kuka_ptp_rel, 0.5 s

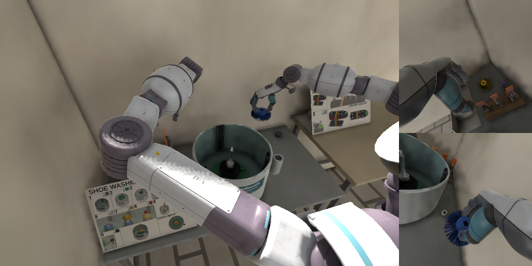R joints 117 38 -94 78 104 -52 -25, 871 -113 273, 2 -2 -100, 50 87 -1, 40, tips 22 27 153, 33 87 154, 9 87 155. L joints 141 49 -113 90 75 -108 122, 778 428 406, -1 1 -100, -2 -100 -1, 62, tips 22 -16 154, 34 -99 155, 9 -99 155. Torso joints 445. Base. Camera -14 474 1021, 72 -18 -67, -27 -96 -3

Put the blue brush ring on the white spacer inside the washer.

R: PTP_REL {A1 7.70, A2 -0.62, A3 -3.99, A4 14.03, A5 -8.44, A6 1.97, A7 23.79}
R: GRIP(25.3)
L: PTP_REL {A1 -0.06, A2 -0.01, A3 -0.02, A4 -0.01, A5 -0.01, A6 0.03, A7 0.02}
L: GRIP(61.9)
